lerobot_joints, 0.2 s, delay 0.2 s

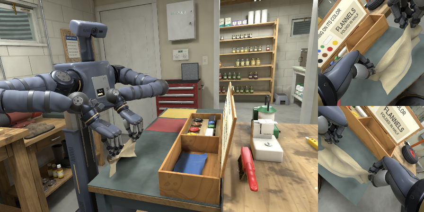R joints 44 93 -55 137 -115 51 -147, 392 -310 92, -5 -2 -100, 94 34 -5, 0, tips 14 46 121, 21 58 126, 4 57 125, -13 50 122, -27 52 109. L joints 76 -3 -94 113 38 -103 103, 376 -131 69, 3 0 -100, -99 14 -3, 0, tips 16 -42 125, 21 -53 127, 2 -48 125, -13 -47 122, -28 -49 110. Torso joints 715. Base. Camera 854 -855 432, -41 88 -25, 91 41 -7
{"right_j1.pos": 44.0, "right_j2.pos": 93.1, "right_j3.pos": -55.0, "right_j4.pos": 136.7, "right_j5.pos": -114.5, "right_j6.pos": 51.1, "right_j7.pos": -147.5, "right_grip.pos": 0, "right_thumb_x.pos": 13.6, "right_thumb_y.pos": 45.8, "right_thumb_z.pos": 121.3, "right_index_x.pos": 20.7, "right_index_y.pos": 58.3, "right_index_z.pos": 126.4, "right_middle_x.pos": 3.8, "right_middle_y.pos": 57.1, "right_middle_z.pos": 125.0, "right_ring_x.pos": -13.0, "right_ring_y.pos": 50.2, "right_ring_z.pos": 121.6, "right_little_x.pos": -27.2, "right_little_y.pos": 52.3, "right_little_z.pos": 109.2, "left_j1.pos": 75.7, "left_j2.pos": -3.4, "left_j3.pos": -94.2, "left_j4.pos": 112.6, "left_j5.pos": 37.8, "left_j6.pos": -103.4, "left_j7.pos": 103.0, "left_grip.pos": 0, "left_thumb_x.pos": 15.7, "left_thumb_y.pos": -41.6, "left_thumb_z.pos": 125.0, "left_index_x.pos": 21.3, "left_index_y.pos": -53.3, "left_index_z.pos": 126.5, "left_middle_x.pos": 2.4, "left_middle_y.pos": -48.2, "left_middle_z.pos": 125.1, "left_ring_x.pos": -12.7, "left_ring_y.pos": -46.7, "left_ring_z.pos": 121.7, "left_little_x.pos": -27.6, "left_little_y.pos": -48.8, "left_little_z.pos": 109.5, "t1.pos": 714.6, "forward.pos": 0.0, "left.pos": 0.0, "turn_left.pos": 0.0}

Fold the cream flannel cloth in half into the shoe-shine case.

{"right_j1.pos": 44.3, "right_j2.pos": 94.8, "right_j3.pos": -53.5, "right_j4.pos": 139.1, "right_j5.pos": -108.2, "right_j6.pos": 58.1, "right_j7.pos": -149.4, "right_grip.pos": 0, "right_thumb_x.pos": 19.7, "right_thumb_y.pos": 71.0, "right_thumb_z.pos": 107.2, "right_index_x.pos": 19.2, "right_index_y.pos": 36.4, "right_index_z.pos": 116.6, "right_middle_x.pos": 4.7, "right_middle_y.pos": 47.1, "right_middle_z.pos": 120.5, "right_ring_x.pos": -13.0, "right_ring_y.pos": 50.6, "right_ring_z.pos": 121.6, "right_little_x.pos": -27.1, "right_little_y.pos": 52.2, "right_little_z.pos": 109.2, "left_j1.pos": 74.9, "left_j2.pos": -4.0, "left_j3.pos": -94.5, "left_j4.pos": 112.7, "left_j5.pos": 37.9, "left_j6.pos": -104.0, "left_j7.pos": 103.4, "left_grip.pos": 0, "left_thumb_x.pos": 19.7, "left_thumb_y.pos": -77.9, "left_thumb_z.pos": 105.6, "left_index_x.pos": 18.8, "left_index_y.pos": -28.4, "left_index_z.pos": 114.5, "left_middle_x.pos": 4.7, "left_middle_y.pos": -39.6, "left_middle_z.pos": 120.2, "left_ring_x.pos": -12.7, "left_ring_y.pos": -46.6, "left_ring_z.pos": 121.7, "left_little_x.pos": -28.0, "left_little_y.pos": -49.5, "left_little_z.pos": 109.6, "t1.pos": 714.6, "forward.pos": 0.0, "left.pos": 0.0, "turn_left.pos": 0.0}
